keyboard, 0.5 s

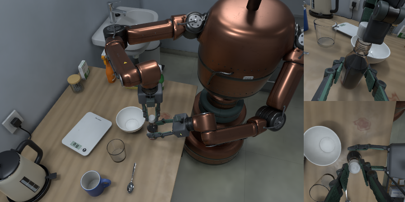R -32 768 557, 0 100 0, 100 0 3, 31. L -33 877 556, -88 44 15, 17 0 99, 52. Camera 938, -3 76 64, 100 4 0

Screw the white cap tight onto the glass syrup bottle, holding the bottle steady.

R> f11 w1 x11 L> x12
